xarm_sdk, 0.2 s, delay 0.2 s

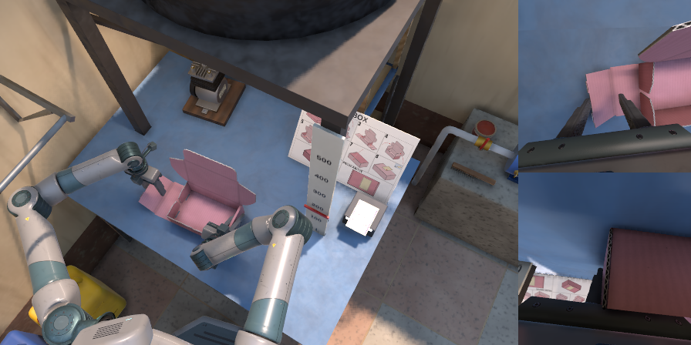R 600 -15 28, 82 -14 -56, 18 98 2, 10. L 609 324 63, -1 -3 -100, -15 -99 3, 67. Base. Camera 104 -349 1548, 41 19 -89, 29 -96 -7
right.set_servo_cartesian([599.6, -15.4, 28.3, 178.3, 55.9, 168.2])
right.set_gripper_position(66)
left.set_servo_cartesian([609.3, 324.1, 63.5, 178.2, 0.1, -8.6])
left.set_gripper_position(444)
base.move(0.0, 0.0, 0.0)

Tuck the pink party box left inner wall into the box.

right.set_servo_cartesian([603.6, -19.5, 10.5, 179.4, 63.3, 168.0])
right.set_gripper_position(51)
left.set_servo_cartesian([612.1, 332.4, 78.4, 171.6, 0.3, -9.1])
left.set_gripper_position(426)
base.move(0.0, -0.1, 0.0)
